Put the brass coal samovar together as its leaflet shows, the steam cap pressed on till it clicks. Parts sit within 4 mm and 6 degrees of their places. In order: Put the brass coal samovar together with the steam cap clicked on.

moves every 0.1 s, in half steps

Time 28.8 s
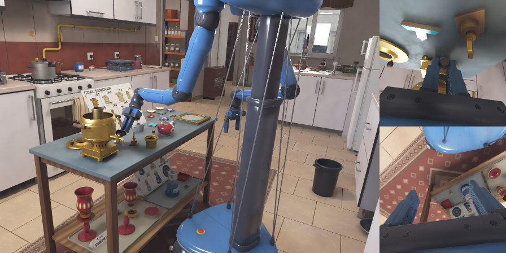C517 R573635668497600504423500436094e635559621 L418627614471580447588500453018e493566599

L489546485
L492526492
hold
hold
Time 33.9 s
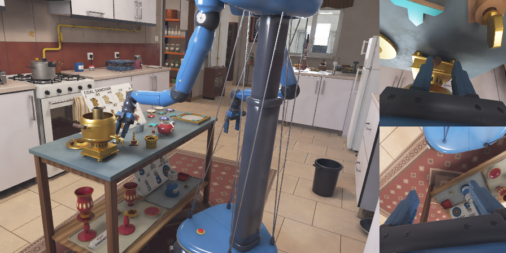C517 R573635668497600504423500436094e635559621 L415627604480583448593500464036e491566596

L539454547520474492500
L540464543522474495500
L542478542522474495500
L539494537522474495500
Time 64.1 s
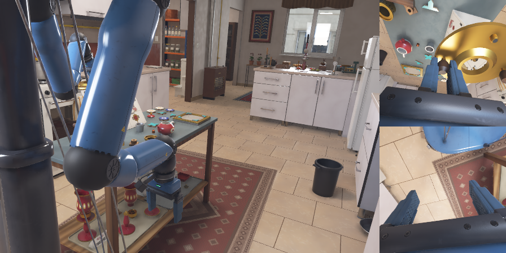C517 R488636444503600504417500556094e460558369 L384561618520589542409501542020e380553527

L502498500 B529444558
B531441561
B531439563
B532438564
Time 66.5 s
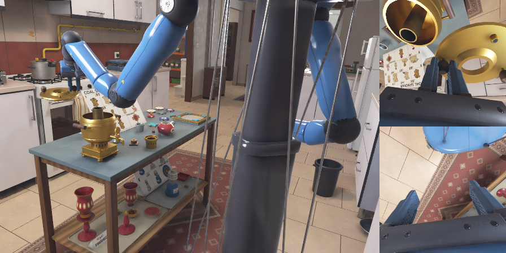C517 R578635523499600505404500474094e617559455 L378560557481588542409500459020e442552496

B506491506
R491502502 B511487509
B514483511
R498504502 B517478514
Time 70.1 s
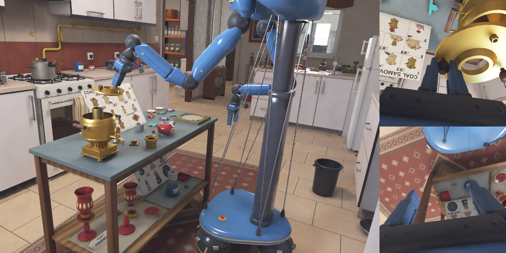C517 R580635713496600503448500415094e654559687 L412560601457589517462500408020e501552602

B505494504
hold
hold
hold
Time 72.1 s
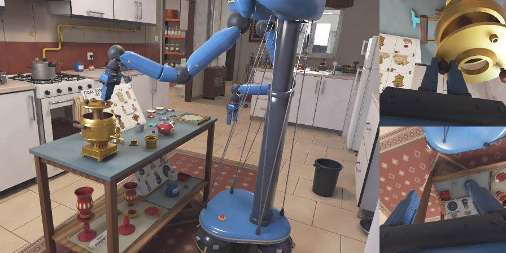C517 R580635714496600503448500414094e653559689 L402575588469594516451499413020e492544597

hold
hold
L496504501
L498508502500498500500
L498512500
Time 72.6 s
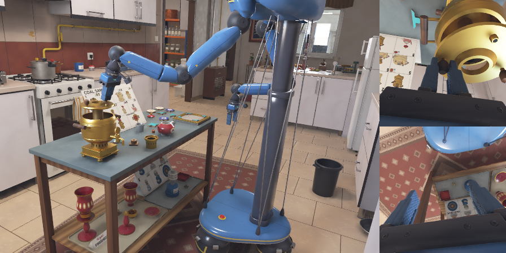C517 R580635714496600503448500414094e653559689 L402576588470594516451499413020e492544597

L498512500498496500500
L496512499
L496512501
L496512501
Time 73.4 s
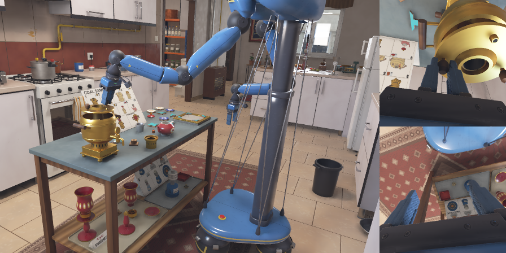C517 R580635714496600503448500414094e653559689 L403581588470594515453499412020e493545598

L496512501
L498512502
L498512500
L496512499
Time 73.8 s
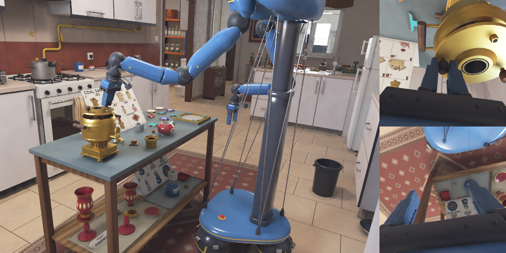C517 R580635714496600503448500414094e653559689 L403583588470594515453499412020e494545598

L496512499
L496512501
L496512501
L496512501
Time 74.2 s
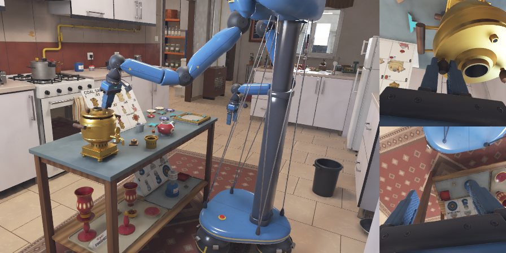C517 R580635714496600503448500414094e653559689 L403586588470594515453499412020e494546598

L496512499
L496512499
L496512499
L496512501
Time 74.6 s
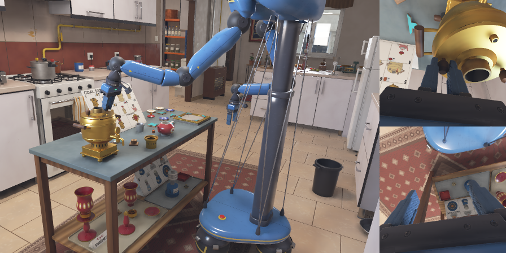C517 R580635714496600503448500414094e653559689 L403588588470594515453499412020e494546598

L496510501
L496508501
hold
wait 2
L496504499500500500510
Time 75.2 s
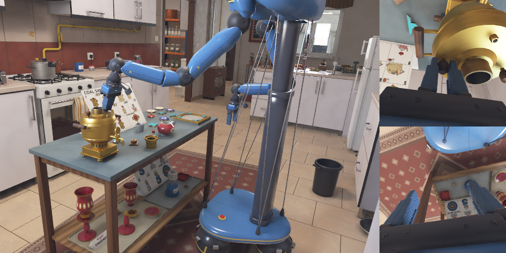C517 R580635714496600503448500414094e653559689 L403589588470594515453499412020e495546598

hold
hold
hold
hold
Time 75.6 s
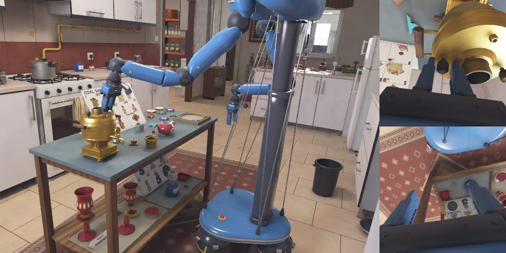C517 R580635714496600503448500414094e653559689 L403589588469594515453499412030e495546598

L496492501
L498474500
L508464508500496498500
L519464525501490496500
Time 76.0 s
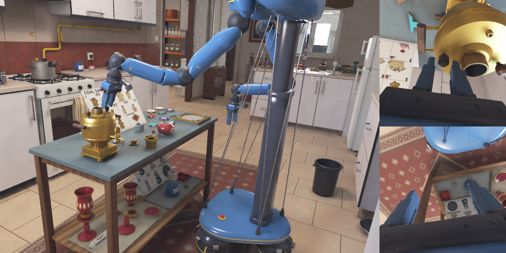C517 R580635714496600503448500414094e653559689 L404583589470594515454499411030e495546598

L530476550499490496500
L539492574498494498500
L544504587500496498500
L546510590
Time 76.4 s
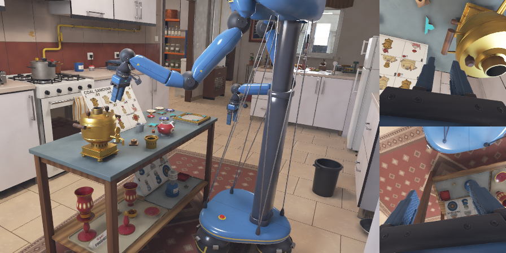C517 R580635714496600503448500414094e653559689 L413580603470595513459499409030e502553606

L546518588500498498500
L545526586
L543536583
L538550580
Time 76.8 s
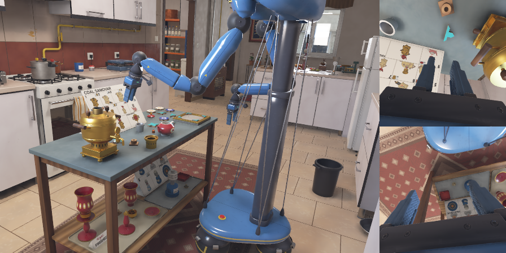C517 R580635714496600503448500414094e653559689 L424584622471595512460500408030e512560613

L533562575500498498500
L532568568
L533570566500498498500
L532572568500496498500
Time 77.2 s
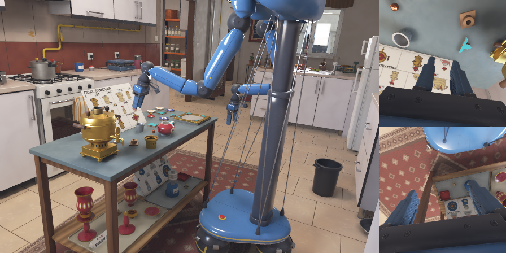C517 R580635714496600503448500414094e653559689 L431596636471595512461500408030e522564618

L534570571500496498500
L534566571500496498500
L534564571500496498500
L536566571498496498500
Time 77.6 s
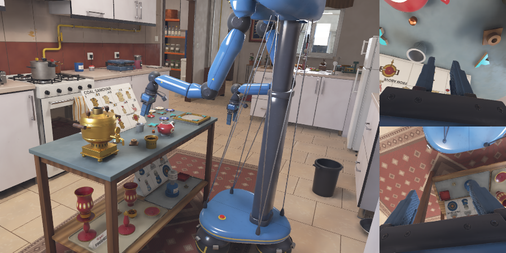C517 R580635714496600503448500414094e653559689 L441612653472596511464500407030e528566621

L536566571498496498500
L534566569501496496500
L528562559501494496500
L520556547499494496500
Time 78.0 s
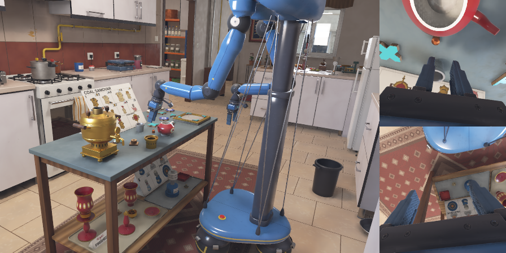C517 R580635714496600503448500414094e653559689 L449626668474596509468500405030e530566626

L510538529
L501518513
hold
hold
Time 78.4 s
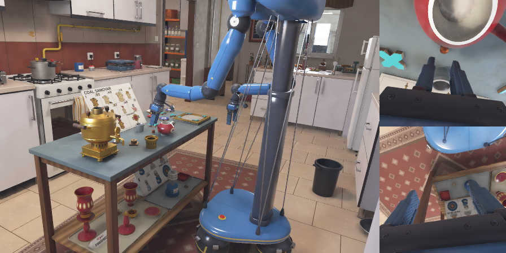C517 R580635714496600503448500414094e653559689 L450630672475597508470500405030e529565627

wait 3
L497506503
hold
hold
L498506502500500500510
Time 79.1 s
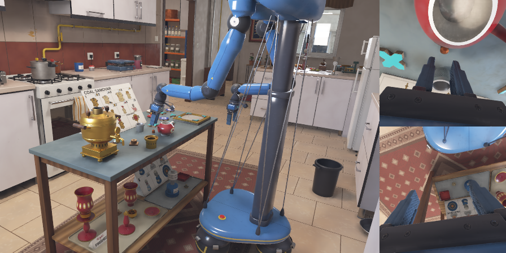C517 R580635714496600503448500414094e653559689 L451630672475597508469500405030e529566627

hold
hold
hold
hold
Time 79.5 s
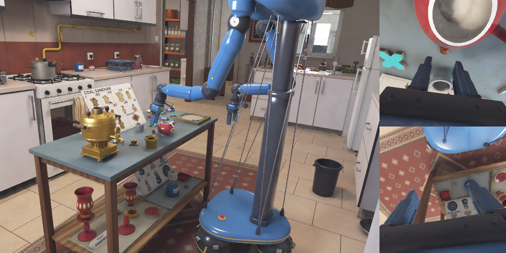C517 R580635714496600503448500414094e653559689 L451631672475597508469500405040e530566627

L498526502
L498554500
L496562501
L493558503
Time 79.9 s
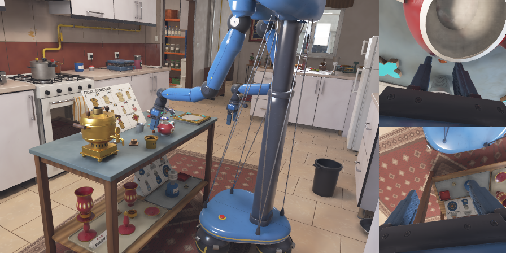C517 R580635714496600503448500414094e653559689 L451639671475597508469500405040e528565628

L493540503
L493518503
hold
hold
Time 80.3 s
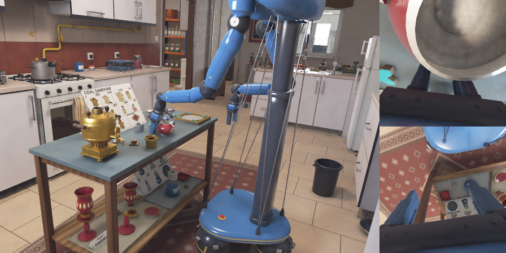C517 R580635714496600503448500414094e653559689 L450643671475597508469500405040e527564629

L498506502500502500468
hold
hold
hold
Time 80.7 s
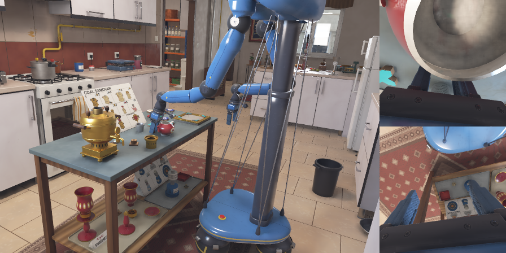C517 R580635714496600503448500414094e653559689 L450643671475597508469500405032e527564629

hold
hold
hold
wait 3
L494484499
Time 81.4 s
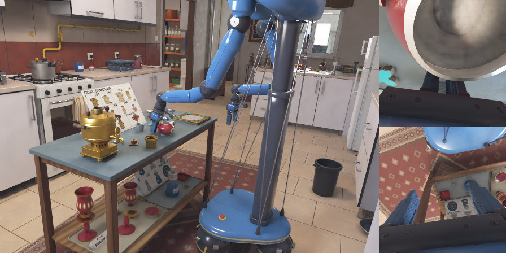C517 R580635714496600503448500414094e653559689 L450643671475597508469500405017e527564629

L490460490
L481446465
L472442441
L467442425
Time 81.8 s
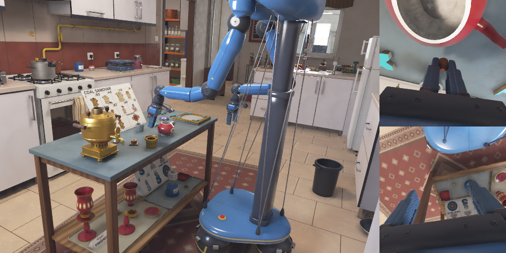C517 R580635714496600503448500414094e653559689 L447631664475596509469501405017e529566625

L464442422498498500500
L466442423
L466440421
L466438423
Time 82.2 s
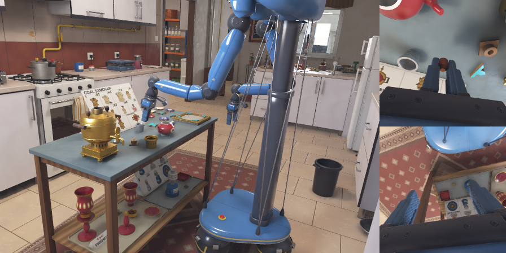C517 R580635714496600503448500414094e653559689 L440617646475597508469500405017e528566620

L465436425
L467434425
L467434425
L468438423
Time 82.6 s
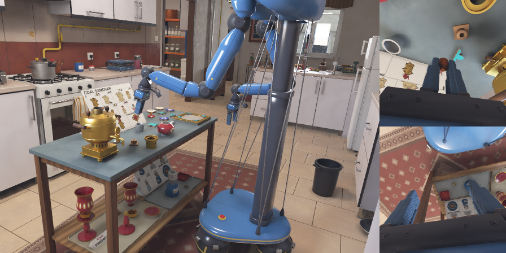C517 R580635714496600503448500414094e653559689 L433601629475597508469500405017e522564616

L467442419
L463452414
L460462409
L459472405
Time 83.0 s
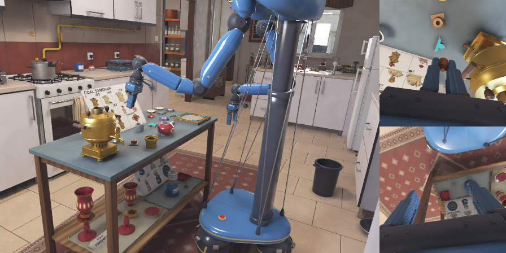C517 R580635714496600503448500414094e653559689 L427590612475597508469500405017e513560610

L458478403
L458482403
L458486403
L456488402
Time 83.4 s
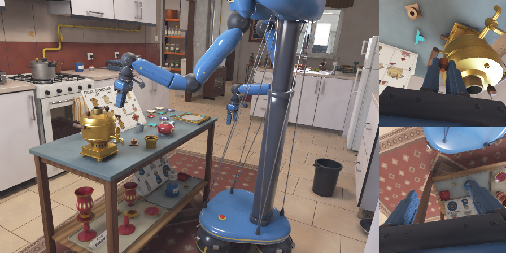C517 R580635714496600503448500414094e653559689 L418585590476597508469500405017e503553600

L457492405
L463502418
L471512436500498500500
L481510465
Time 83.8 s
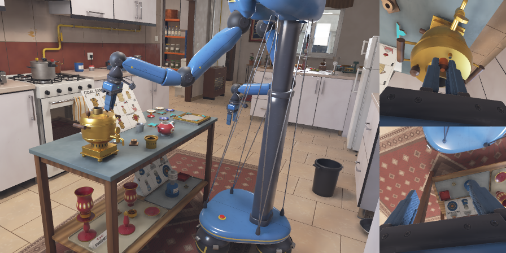C517 R580635714496600503448500414094e653559689 L410584569476597508470501405017e495545591

hold
hold
L498504502
hold
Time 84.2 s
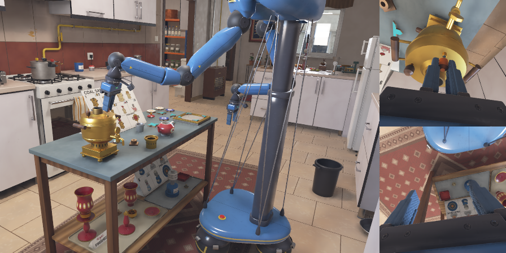C517 R580635714496600503448500414094e653559689 L409584568476597508470500405017e495544591

L496508499
L494512499
L494514499
L494514501
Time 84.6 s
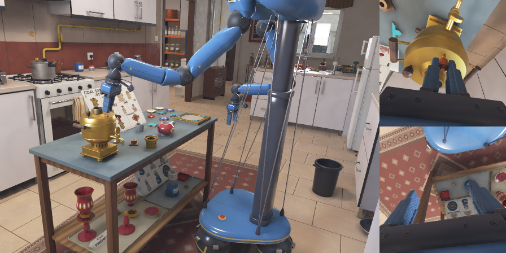C517 R580635714496600503448500414094e653559689 L409585568476597508470500405017e495544590

L496514501
L496514501
L496514499
L496512499
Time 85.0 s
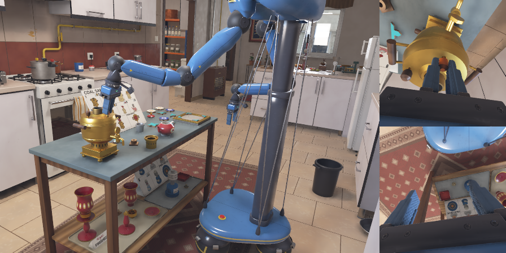C517 R580635714496600503448500414094e653559689 L409587568476597508470500405017e495544591

L496512499
L496514501
L496514501
L496514501
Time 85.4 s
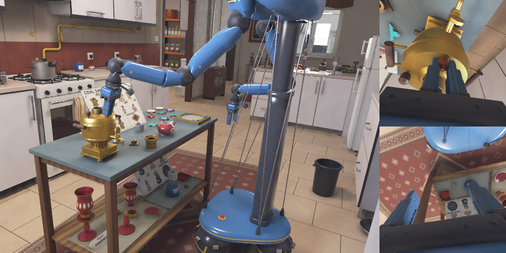C517 R580635714496600503448500414094e653559689 L409590568476597508470500405017e495545591

L496514499
L496516499
hold
hold
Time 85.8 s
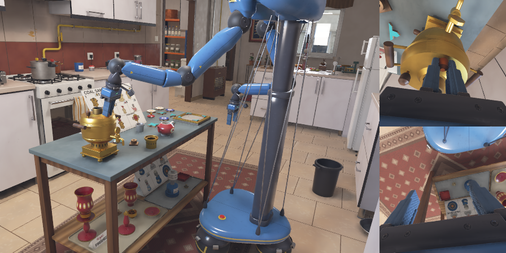C517 R580635714495600503448500414094e653559689 L409590568475596508470500405017e495545591

L496512501
L496508501
hold
L496508499
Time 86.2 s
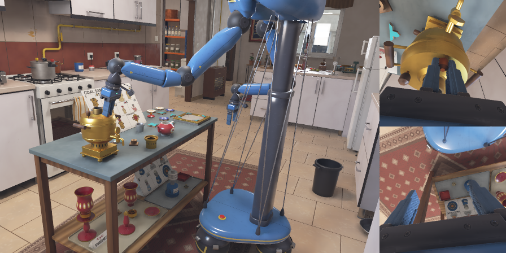C517 R580635714496600503448500414094e653559689 L409590568475597508470500405017e495545591

L496508499498500500500
hold
hold
hold
L496512501
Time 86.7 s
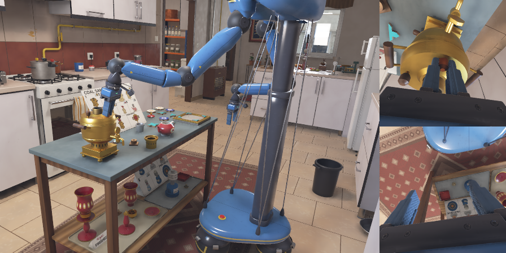C517 R580635714496600503448500414094e653559689 L409590568475597507470499405017e495545591

L496516501502500498500
L496522501
L496526501
hold
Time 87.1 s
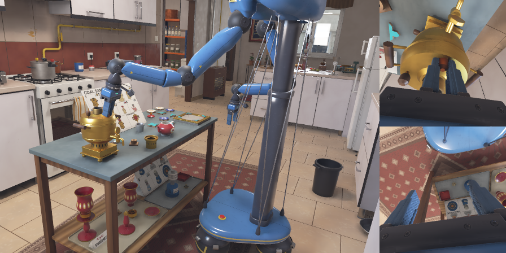C517 R580635714495600503448500414094e653559689 L409590568475596508470500405017e495545591

hold
L496520501
L496514499
L496510501
L496508501
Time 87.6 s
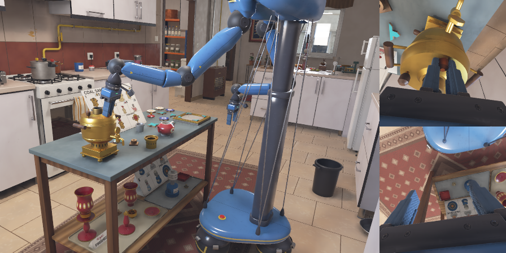C517 R580635714496600503448500414094e653559689 L409590568475597508470500405017e495545591

hold
hold
L496508501500500498518
hold
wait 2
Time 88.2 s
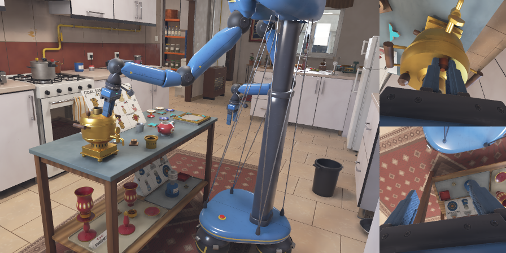C517 R580635714496600503448500414094e653559689 L409590568475597508470500405022e495545591

hold
hold
L496496499
L498480498
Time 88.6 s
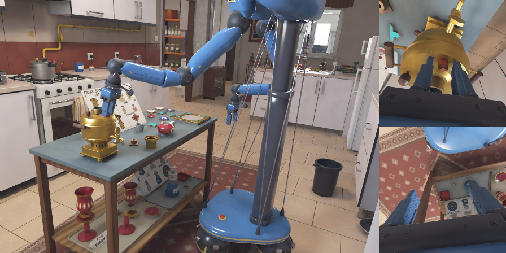C517 R580635714496600503448500414094e653559689 L409590568476597508470501405035e495545591

L505466503502502502500
L519462514503504507500
L539472529504506511500
L560490546504510511500
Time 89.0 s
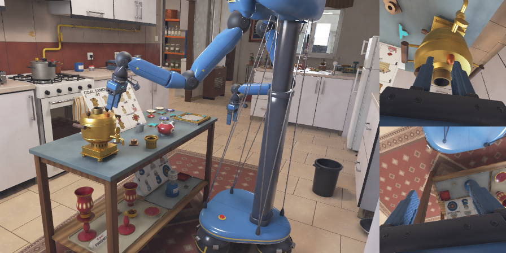C517 R580635714496600503448500414094e653559689 L416582572470595511466500406035e500550592

L574506557504516511500
L579520562504518509500
L576532564503522505500
L570544564502526500500
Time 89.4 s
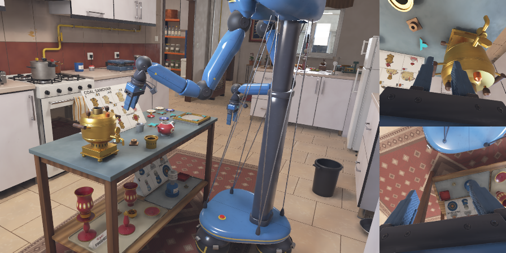C517 R580635714496600503448500414094e653559689 L434586585467593518453500412035e518562599

L562558563500530498500
L555570559499532496500
L547578555499534496500
L542582552497534495500
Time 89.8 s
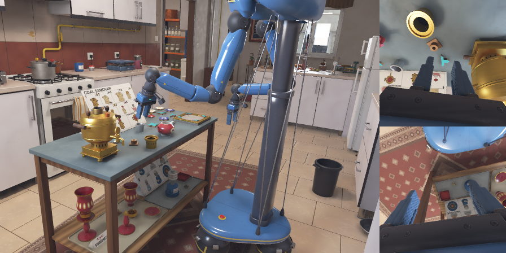C517 R580635714496600503448500414094e653559689 L446601598474594524432500427035e531567605

L540584550497532495500
L539586547498530498500
L533582544498526498500
L523572534500522500500
